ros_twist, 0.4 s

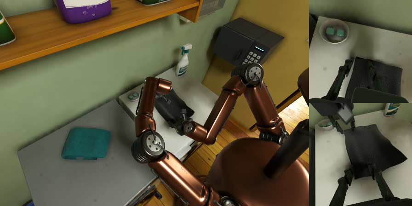R 576 32 32, 60 -26 -76, -21 -96 17, 48. L 800 14 29, 42 -16 -89, -17 -98 9, 50. Camera 330 475 842, 42 -43 -80, -65 -76 7

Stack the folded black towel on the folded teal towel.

right_twist: {linear: {x: 0.001, y: 0.002, z: -0.002}, angular: {x: 0.37, y: -0.08, z: 0.00}}
right_gripper: {position: 0.049}
left_twist: {linear: {x: -0.001, y: 0.001, z: 0.008}, angular: {x: -0.16, y: 0.04, z: 0.00}}
left_gripper: {position: 0.050}
